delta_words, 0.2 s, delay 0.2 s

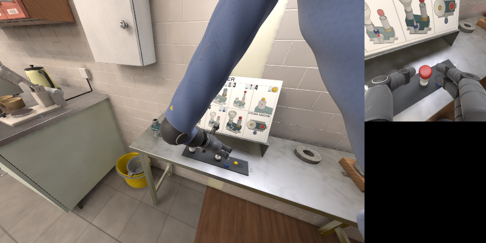R 190 460 444, 59 67 46, 62 -1 -78, 45, tips 0 -34 176, 15 33 178, -15 33 178. Camera 563, 0 57 82, 100 0 0

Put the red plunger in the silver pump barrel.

R right 0 close 9t500504500i500495500m500495500
